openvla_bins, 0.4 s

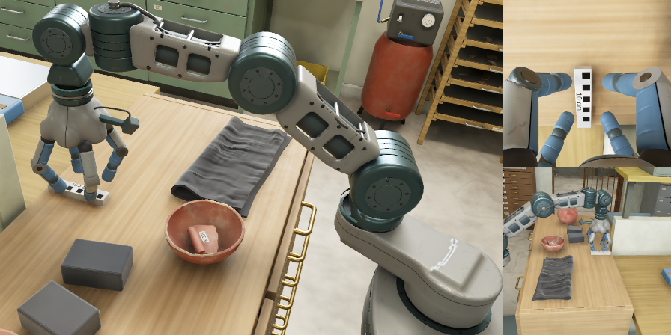R -295 19 815, -11 80 59, -87 21 -45, 60, tips 0 -40 158, 39 0 157, 0 39 158, -39 0 157. Camera 578, 11 -80 -59

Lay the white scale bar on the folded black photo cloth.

124 132 137 128 128 128 96 128 128 128 128 128 128 128 128 128 128 128 128
